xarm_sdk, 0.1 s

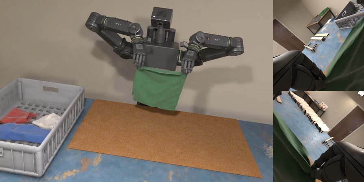R 467 -75 318, 17 6 -98, 92 34 17, 0, tips 12 33 105, 19 43 106, 2 40 106, -11 38 102, -23 39 92. L 466 153 318, 17 -6 -98, -93 33 -17, 0, tips 11 -33 104, 17 -43 106, 3 -43 106, -11 -38 103, -23 -40 92. Base. Camera 1864 26 807, -91 -7 -41, -12 99 10
right.set_servo_cartesian([467.4, -75.2, 318.3, 169.9, 0.3, 110.2])
right.set_gripper_position(0)
right.move_thumb(12.4, 33.4, 104.6)
right.move_index(18.7, 42.6, 105.7)
right.move_middle(1.7, 39.6, 106.0)
right.move_ring(-10.9, 38.4, 102.5)
right.move_little(-23.3, 39.5, 91.8)
left.set_servo_cartesian([465.9, 153.0, 318.4, -169.9, 0.1, -109.4])
left.set_gripper_position(0)
left.move_thumb(10.6, -32.6, 104.1)
left.move_index(17.3, -43.1, 105.8)
left.move_middle(3.3, -42.8, 106.2)
left.move_ring(-10.8, -37.7, 102.6)
left.move_little(-23.3, -39.6, 92.1)
base.move(0.0, 0.0, 0.0)

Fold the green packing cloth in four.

right.set_servo_cartesian([467.3, -75.3, 318.3, 170.0, 0.3, 110.2])
right.move_thumb(15.2, 56.1, 94.0)
right.move_index(16.0, 27.8, 98.7)
right.move_middle(4.1, 32.2, 101.7)
right.move_ring(-10.9, 39.1, 102.5)
right.move_little(-23.1, 40.2, 91.7)
left.set_servo_cartesian([465.9, 153.2, 318.4, -170.0, 0.1, -109.4])
left.move_thumb(15.2, -54.2, 94.5)
left.move_index(16.7, -29.5, 100.0)
left.move_middle(4.0, -34.7, 102.0)
left.move_ring(-10.8, -38.5, 102.5)
left.move_little(-23.2, -40.0, 92.1)
